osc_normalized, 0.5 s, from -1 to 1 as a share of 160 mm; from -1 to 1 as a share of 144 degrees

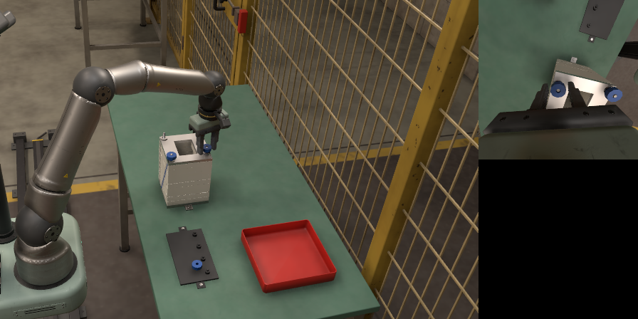R 536 212 204, 0 0 -100, -94 -34 0, 39. Base. Camera 104 -1162 1281, 29 74 -61, 95 -30 10

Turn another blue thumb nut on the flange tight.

[-0.002, 0.000, -0.003, 0.000, 0.000, 0.214, 1.00, 0.000, 0.000, 0.000]
